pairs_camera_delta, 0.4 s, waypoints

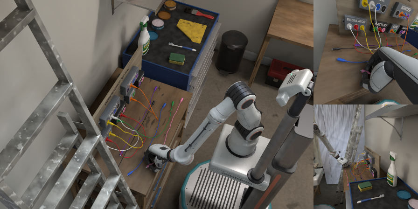R -42 335 1944, -34 70 62, -50 -70 51, 0, tips 26 51 153, 26 77 155, 9 61 96, -14 57 86, -30 56 78. Base. Camera 1737, 5 -61 -79

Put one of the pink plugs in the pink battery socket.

position x=+11 y=-27 z=-10 rotation rx=-0.2 ry=+0.6 rz=+0.3 grip=+1 thumb thumb_x=+0 thumb_y=+11 thumb_z=-4 index index_x=+1 index_y=-8 index_z=-4 middle middle_x=+0 middle_y=+1 middle_z=-6 ring ring_x=+0 ring_y=+1 ring_z=-5 little little_x=-1 little_y=+2 little_z=-4 | base forward=+0 left=+0 turn_left=+0.0
